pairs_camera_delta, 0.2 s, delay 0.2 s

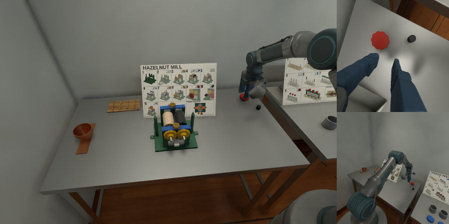R 453 -95 1019, 12 65 75, 26 71 -66, 36. Base. Camera 713, -2 -74 -67

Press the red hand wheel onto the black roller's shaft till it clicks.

position x=+36 y=-9 z=+41 rotation rx=-6.1 ry=+0.5 rz=+8.9 | base forward=+0 left=+0 turn_left=+0.0
